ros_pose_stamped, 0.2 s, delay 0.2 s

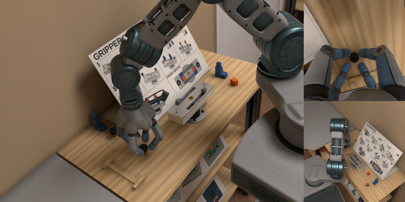R 418 246 41, -1 0 -100, -53 85 0, 33, tips 0 -26 157, 26 0 158, 0 26 157, -26 0 158. Base. Camera -123 581 722, 62 -46 -64, -68 -72 -14
pose: {position: {x: 0.4183, y: 0.2456, z: 0.0406}, orientation: {x: 0.273, y: -0.962, z: -0.001, w: 0.003}}
gripper: {position: 0.0330}
thumb: {thumb_x: 0.0000, thumb_y: -0.0259, thumb_z: 0.1573}
index: {index_x: 0.0264, index_y: 0.0000, index_z: 0.1578}
middle: {middle_x: 0.0000, middle_y: 0.0261, middle_z: 0.1571}
ring: {ring_x: -0.0261, ring_y: 0.0000, ring_z: 0.1576}
base: {forward: 0.0000, left: 0.0000, turn_left: 0.000}

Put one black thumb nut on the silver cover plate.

pose: {position: {x: 0.4179, y: 0.2448, z: 0.0295}, orientation: {x: 0.273, y: -0.962, z: -0.001, w: 0.002}}
gripper: {position: 0.0336}
thumb: {thumb_x: 0.0000, thumb_y: -0.0262, thumb_z: 0.1574}
index: {index_x: 0.0263, index_y: 0.0000, index_z: 0.1578}
middle: {middle_x: 0.0000, middle_y: 0.0265, middle_z: 0.1572}
ring: {ring_x: -0.0260, ring_y: 0.0000, ring_z: 0.1571}
